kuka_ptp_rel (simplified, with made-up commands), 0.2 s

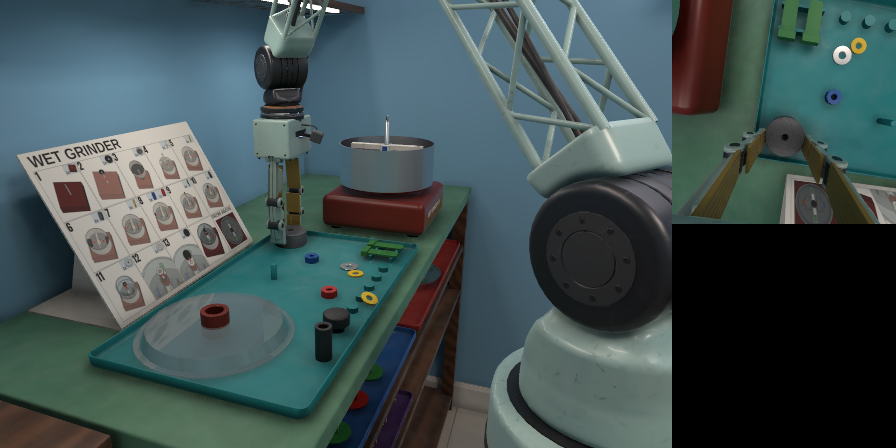R joints 36 36 106 0 38 -38, 632 -433 41, 0 0 -100, -4 100 0, 71. Torso joints 22. Base. Camera 114 549 408, 36 -88 -31, -93 -38 0

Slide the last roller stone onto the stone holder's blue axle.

PTP_REL {A1 0.03, A2 -0.47, A3 0.00, A4 -0.18, A5 0.29, A6 0.60}
GRIP(68.8)
